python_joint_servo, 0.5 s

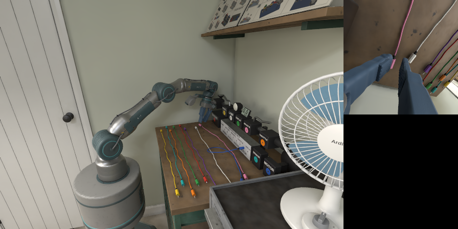R joints -27 56 46 5 96 -81, 610 319 50, -30 -6 -95, -90 -30 30, 19. Torso joints 59. Base. Camera 268 -860 568, 11 93 -35, 99 -14 -7
arm.servo_j([-0.473, 0.970, 0.796, 0.081, 1.674, -1.414])
arm.gripper.move(0.019)
torso.move(0.059)
base.move(0.000, 0.000, 0.000)

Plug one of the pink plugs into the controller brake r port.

arm.servo_j([-0.484, 1.005, 0.753, 0.062, 1.702, -1.473])
arm.gripper.move(0.026)
